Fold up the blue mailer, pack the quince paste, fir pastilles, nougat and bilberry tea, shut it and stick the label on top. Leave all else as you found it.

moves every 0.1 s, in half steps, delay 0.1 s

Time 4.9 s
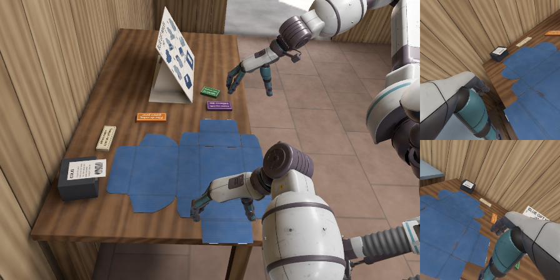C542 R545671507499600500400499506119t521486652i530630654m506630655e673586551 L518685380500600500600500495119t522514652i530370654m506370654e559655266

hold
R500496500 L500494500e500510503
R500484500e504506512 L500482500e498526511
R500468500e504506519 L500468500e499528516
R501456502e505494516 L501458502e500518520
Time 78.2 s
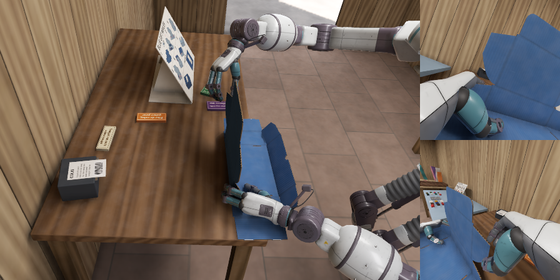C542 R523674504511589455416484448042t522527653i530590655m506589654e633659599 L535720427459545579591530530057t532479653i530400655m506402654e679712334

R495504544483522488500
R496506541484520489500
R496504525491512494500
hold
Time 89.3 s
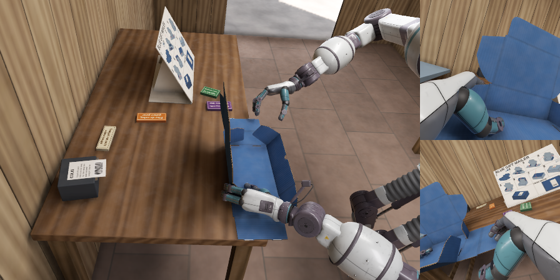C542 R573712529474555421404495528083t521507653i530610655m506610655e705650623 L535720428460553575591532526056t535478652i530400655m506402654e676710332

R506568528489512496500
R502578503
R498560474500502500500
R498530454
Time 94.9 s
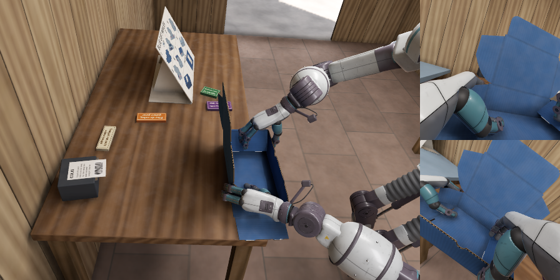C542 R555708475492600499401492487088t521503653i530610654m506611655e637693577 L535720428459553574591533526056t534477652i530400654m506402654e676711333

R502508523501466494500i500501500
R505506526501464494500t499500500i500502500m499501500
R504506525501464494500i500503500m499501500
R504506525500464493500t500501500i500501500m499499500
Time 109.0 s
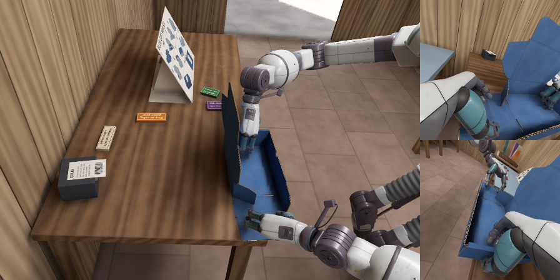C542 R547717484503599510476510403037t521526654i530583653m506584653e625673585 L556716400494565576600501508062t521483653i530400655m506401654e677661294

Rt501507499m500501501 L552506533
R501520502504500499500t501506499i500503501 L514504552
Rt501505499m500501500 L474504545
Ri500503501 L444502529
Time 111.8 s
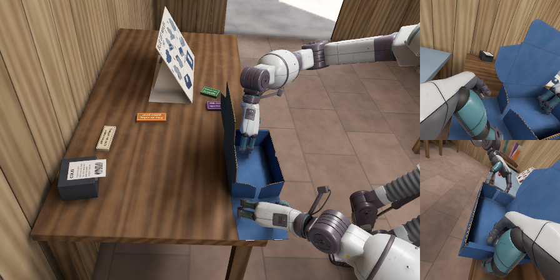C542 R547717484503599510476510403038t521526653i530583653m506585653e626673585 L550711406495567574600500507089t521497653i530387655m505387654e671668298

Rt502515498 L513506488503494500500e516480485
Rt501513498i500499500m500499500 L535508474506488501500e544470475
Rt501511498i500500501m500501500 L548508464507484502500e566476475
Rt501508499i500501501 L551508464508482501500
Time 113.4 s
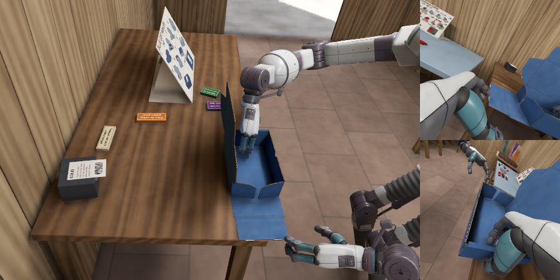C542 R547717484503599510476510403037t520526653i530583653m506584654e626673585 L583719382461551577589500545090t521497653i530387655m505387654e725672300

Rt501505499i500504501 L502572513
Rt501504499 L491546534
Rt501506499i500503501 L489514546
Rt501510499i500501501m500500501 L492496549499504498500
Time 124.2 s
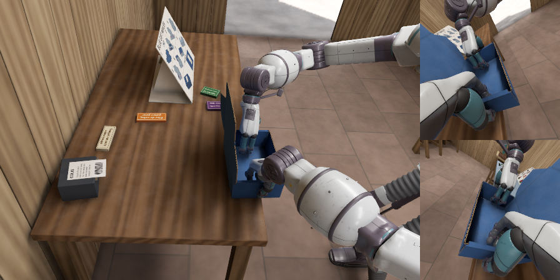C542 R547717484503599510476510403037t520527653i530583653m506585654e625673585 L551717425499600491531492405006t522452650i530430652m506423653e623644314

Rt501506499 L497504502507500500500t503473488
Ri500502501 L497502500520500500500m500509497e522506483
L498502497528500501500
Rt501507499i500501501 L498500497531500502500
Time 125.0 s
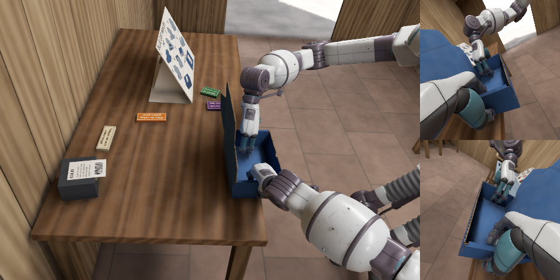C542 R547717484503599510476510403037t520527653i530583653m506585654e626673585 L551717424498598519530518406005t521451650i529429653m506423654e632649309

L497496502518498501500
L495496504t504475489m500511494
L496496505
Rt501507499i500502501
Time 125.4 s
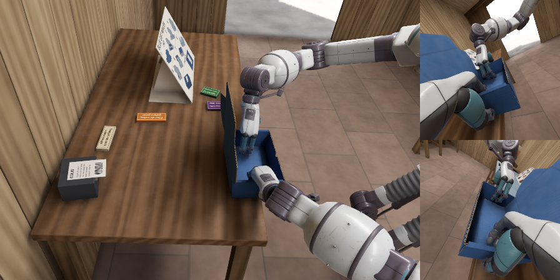C542 R547717484503599510476510403037t520527653i530583653m506585654e626673585 L551717424498596528530527409005t521451650i529428653m506423654e636653307

hold
hold
L497496510488500501500
L497498512474500499500e464464512
L497498512469500498500e456462518
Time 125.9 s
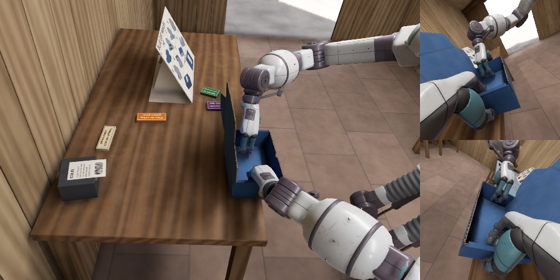C542 R547717484503599510476510403037t520527653i530583653m506585654e626673585 L551717424498598521530521407005t521451650i529429653m506423654e635652308

L497500512469498498500e456466521
L497502512469498498500
L497504512470500497500
L497506510482500499500
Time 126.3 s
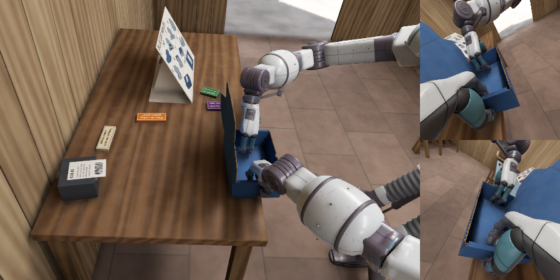C542 R547717484503599510476510403037t520527653i530583653m506585654e625673585 L551717425499600498531499405005t521452650i529429652m506423653e626644312

hold
Li500511496
hold
Lt503479492i500509497m500508497
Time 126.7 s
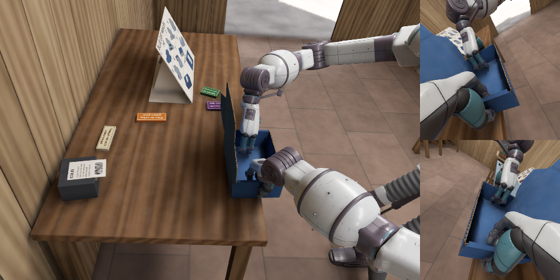C542 R547717484503599510476510403037t520527653i530583653m506585654e625673585 L551717425499600493530493405005t521452651i529430652m506424653e623643314

Lt501493498i500503499m500503499
Lt500501500i499500500m500499500
Li500499500
Li500499500m500499500
L498504501t500499500i500498500m500499500
Lt501501499i500496500m500497500
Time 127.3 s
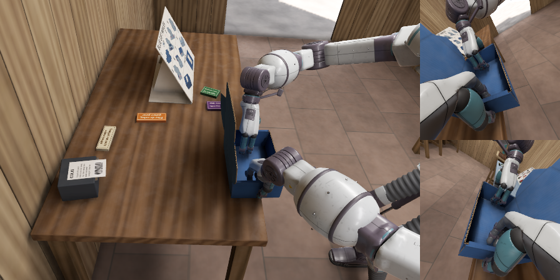C542 R547717484503599510476510403037t520527653i530583653m506585654e625673585 L551717425499600493531493405009t521456651i529429653m506423653e622643314

Lt501509501i500492501m500493501
Lt501514501i501490501m500491501
Lt500513502i501492502
Lt500506501i501495501m500498501
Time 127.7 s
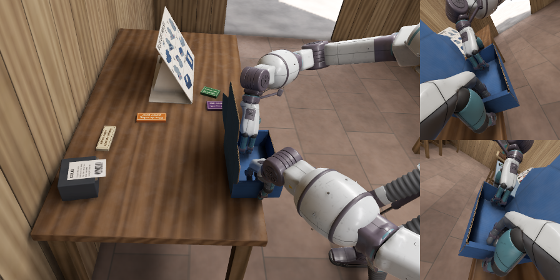C542 R547717484503599510476510403037t520527653i530583653m506585654e625673585 L551717425499600493531493405024t521463652i529421653m506416654e623643314

Li500497501
L496498501500502500500m500502500
L492474499504514499500m500501500
L488448497510526497500
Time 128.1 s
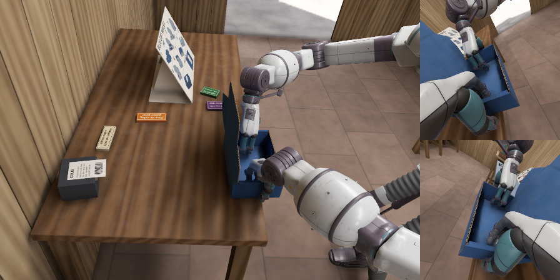C542 R547717484503599510476510403037t520527653i530583653m506585654e625673585 L551717425499600493530494405034t521469653i530416655m506414655e622643314

L489432496510524497500
L492430496506516498500e496474495
L495436486503508498500e501470492
L499454478502504499500
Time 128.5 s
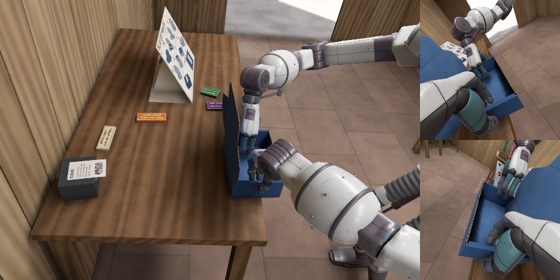C542 R547717484503599510476510403037t520527653i530583653m506585654e625673585 L549703425499600499515499401034t521469653i530415655m506415654e622639314

L499484476
L498510481
L497522490
L498522497
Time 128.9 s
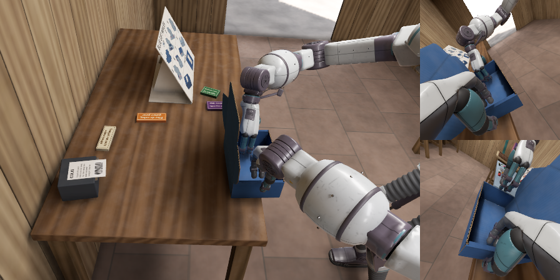C542 R547717484503599510476510403037t520527653i530583653m506585654e626673585 L549698420499600500513500401034t521469653i530415655m506415654e624637311

L497522500
L496528498
L498532497m500498502
L499536496m500497503
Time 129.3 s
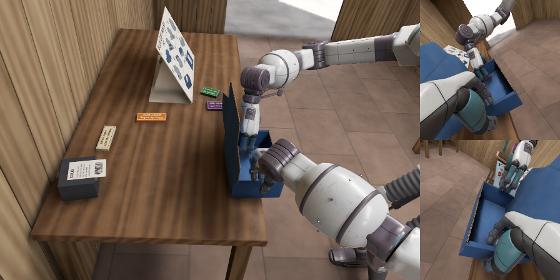C542 R547717484502599510476510403037t520528653i530584653m506585654e626673585 L549700421498600501513501401033t521469653i530415655m506417652e625638311

L498536494m500496504
hold
Lm499495506
Lm499494506
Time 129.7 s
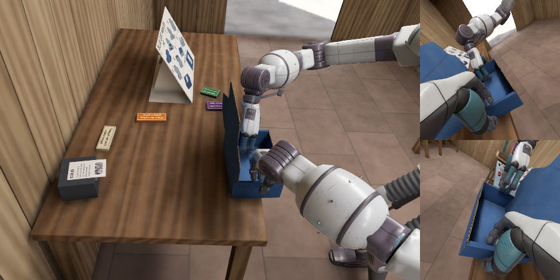C542 R547717484502600510476510403037t520528653i530584653m506585654e626673585 L549701421498600502513503401032t521469653i530415655m506418651e625639311

L498530491m499493507
R498512501 L498516491m499492507
R498506501t502508498i500499500m500499500 L498502494m499492507e492488503
R498498501t503519496i500492499m500496499 L498488497m499492506e493480500
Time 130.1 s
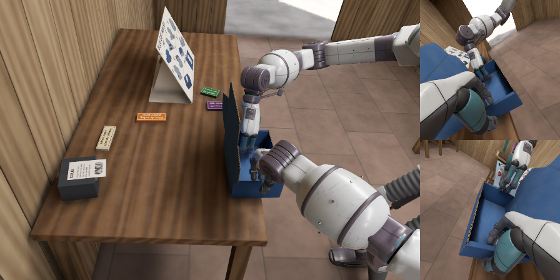C542 R547717484503599510476510404037t520528653i530584654m506585654e625673585 L549700420498600502513502401033t521469653i530415655m506416654e625639311

R497492502502498499500t504531491i500485496m500492498 L498476497
R492486506498494501500t504532490i500482495m500490497 L499464488m500500499
R489484508492492503500t502522492i500486495m500491497 L502462473m501505496
R487486510491490502500t501516494i500488496m500489497 L506470451m501505496
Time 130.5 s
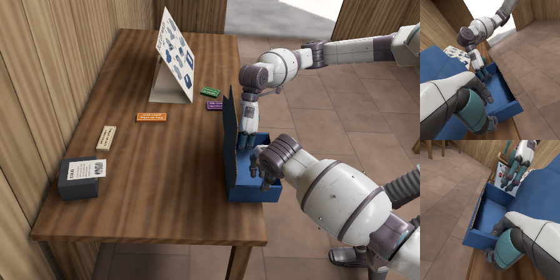C542 R546715485502600509479509403007t523550648i530574651m506580652e625672585 L549694418499600500513500401036t521469653i530415655m505411658e625635310

R487490510491488502500i500487496 L505480434
R484490509490488503500t501512496i500488497m500491498 L504486425
R486492508490490500500t500508498i499492498m500493499 L504488429e538482471
R492496506494494499500t499502500i499496499m500496499 L502492456e522486483
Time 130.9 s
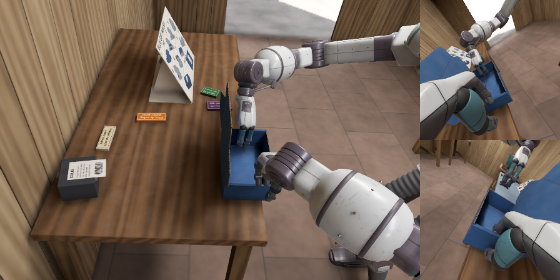C542 R543712487500600502487502401005t524550649i530574652m506578653e626672586 L550690404499600500513500401034t521469653i530415655m506415655e633633304

Rt498498501i500499500m501498499 L499496486
Rt498495502i500501501m501499500
Rt499499501i500499500m500499500
Rt501511496i500493497m500496498
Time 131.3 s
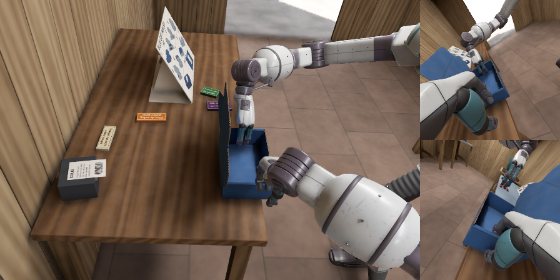C542 R542712487500600500489500401010t522546651i530574653m506577654e625672585 L550689400499600500513500401034t521469653i530415655m506415655e636631302

Rt503523490i500485494m500491496
Rt503523490
R498500497t503523491i499485495m500490497 L504500495t500502501i500498500m500498500
R485500486500502500500 L518492464506498501500t500506501i500494500m500495500
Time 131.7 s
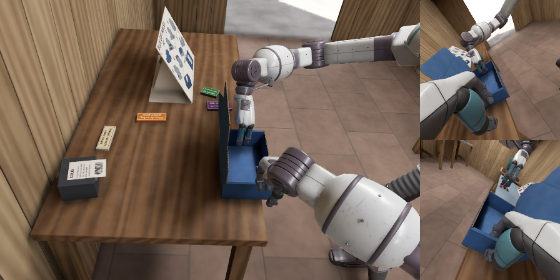C542 R542712487500600500489500401005t522549650i530572652m506575653e625672585 L550689400500600500513500401034t521469653i530415655m506415655e636631302

R472500473t503524490i499484494m501490496e475498476 L536482431513498500500t500509500i500491500m500492500
R469498466t503525489i500483493m501489496 L544478412516498501500t500508500i500492500m500492500
R468498464501502502500 L546480411514498499500i500495500
R466502468 L542480413514498499500
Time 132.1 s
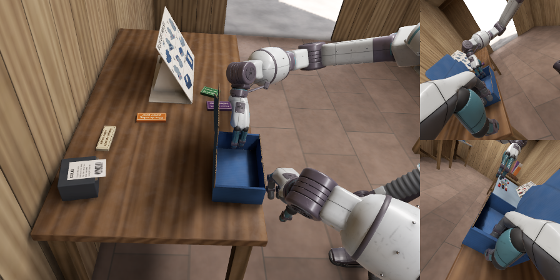C542 R536712481500600500488500401004t522548651i529572653m506574653e621672581 L558685386499600508514509401051t521478653i530406655m506406655e649630294

R463500470500504500500 L542480416514498499500
R464498469 L542478416514498499500e584474472
R468500467501502502500 L542478413514498499500e578468477
R468500467501502502500 L542480413514498499500
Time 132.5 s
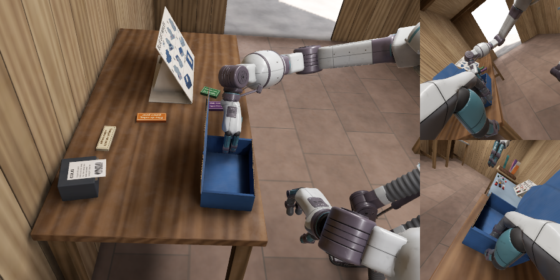C542 R529712475501600500486500401004t522548651i529571653m506574653e614673573 L567680368498598519516519403054t521479654i530405655m506405655e668626287

R468500467 L544480415514498499500
R464498469501502502500 L542478416514498499500
R466502468 L541480414514498499500
R466500468498502501500 L541480414514498499500
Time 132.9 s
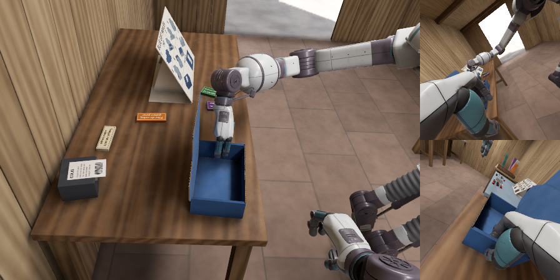C542 R521712468500600500485501401004t522548651i529571653m506574653e608672564 L577675349497595530517530406054t521479654i530405655m506405655e685620283

R468498471t502520492i500487495m500492497 L540482420513498498500
R481500482501502502500t500507498i500496499m500497499 L526490451507500500500
Rt500499500i500501500m500501500 L508498484
R498500501
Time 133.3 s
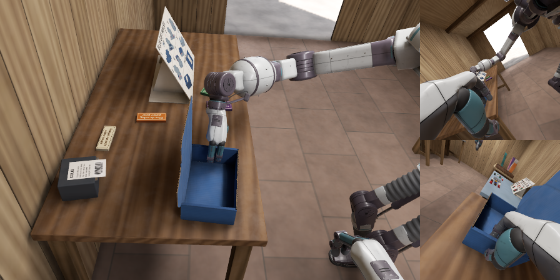C542 R516712462500600500484500401006t522547651i529572653m506574654e604672557 L583671336496593537518537409054t521479654i530405655m506405655e695616282

Ri500501500m500501500
Rt500500499m500501500
Rt500498500i500503500m500503500
Rt500490501i500509501m500507500
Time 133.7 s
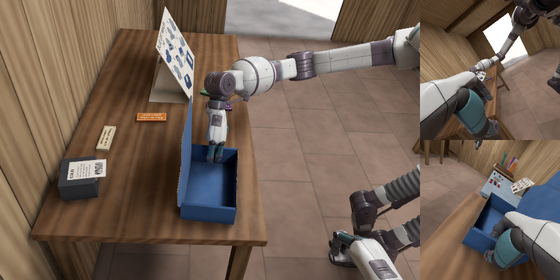C542 R516712463500600500484500401009t522546651i529574653m506576654e604672557 L583671336497593537518537409054t521479654i530405655m506405655e695616283

Rt500486502i500511501m500507500
Rt499489502i500508501
Ri500502500
Ri500499500
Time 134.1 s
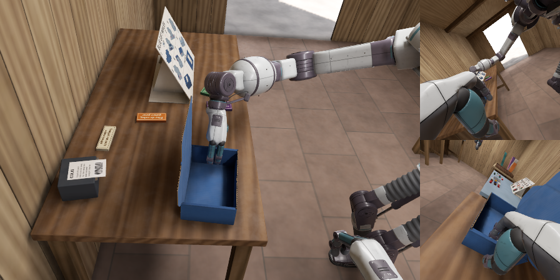C542 R516712463500600500484500401031t522533653i529585654m506583654e604672557 L583671336497593537518537409054t521479654i530405655m506405655e695616282

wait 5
R501500502 L500498500
hold
hold
hold
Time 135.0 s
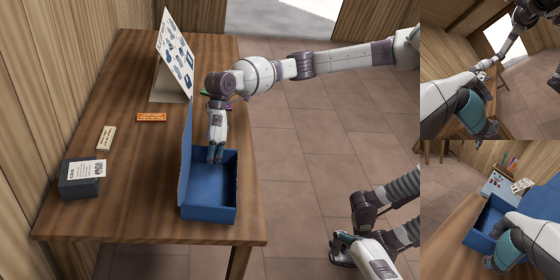C542 R516712463500600500484500401031t521532653i529583654m506583654e604672558 L583671336497593537518537409054t521479654i530405655m506405655e695616282

R492468496500504500500t500499500i500502500m500502500
R485436494500510500500e484468502
R482420496500514500500
R487428502500516500500t500498500i500502500m500502500
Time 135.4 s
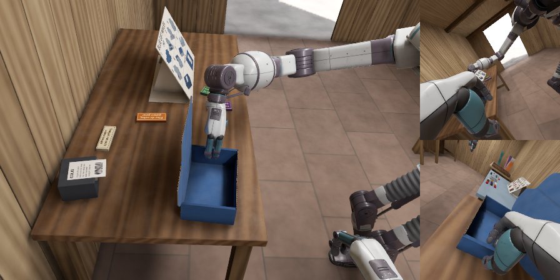C542 R514703462500600500479500402033t521531653i529585654m506585654e602668558 L583671336497593537518537409054t521479654i530405655m506405655e695616282

R492448516500524500500t500494500i500505500m500505500
R500468530498534501500t500491500i500508500m500508500 L501500502
R507486540498536501500t500489500i500510500m500510500 L501500502
R508492541498536501500t500489500i500511500m500511500
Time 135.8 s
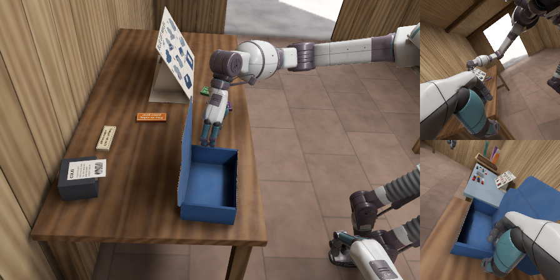C542 R513692466500600500459500409047t521525653i529591654m506592654e602664562 L583671336497593537518537409054t521479654i530405655m506405655e695616282

R508496541498538501500t500490500i500510500m500510500
R510496540498538501500
R510496540498536501500
R510496540500536500500e526496538
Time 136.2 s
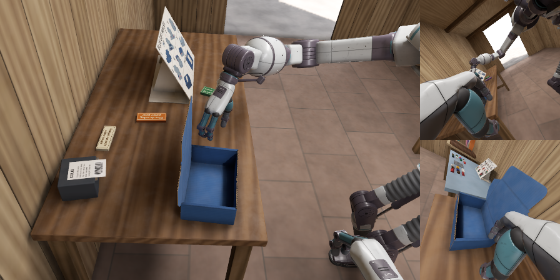C542 R515691475499600499435498424069t521514653i529603654m506603654e609665572 L583671336497593537518537409054t521479654i530405655m506405655e695616282

R509496538501536502500
R508494537501536502500
R505496534500538500500
R504498532498538501500
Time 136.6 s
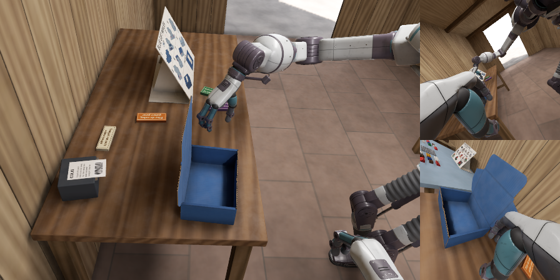C542 R517690484498600499417498445069t521513653i529603654m506603654e615665579 L583671336497593537518537409054t521479654i530405655m506405655e695616282

R502498529501536502500
R500498527501536502500
R498496521500536500500
R497498520500536500500
